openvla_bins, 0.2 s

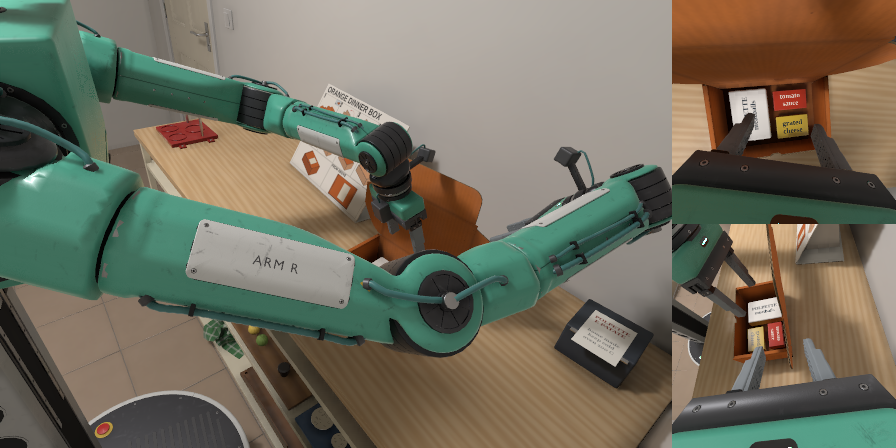R 305 20 718, -52 27 81, 73 -35 58, 51. L 139 27 801, 28 73 63, 46 47 -75, 75. Base. Camera 1474, 5 -82 -57

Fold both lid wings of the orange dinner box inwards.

128 128 128 128 128 128 118 107 99 118 126 167 139 164 128 128 128
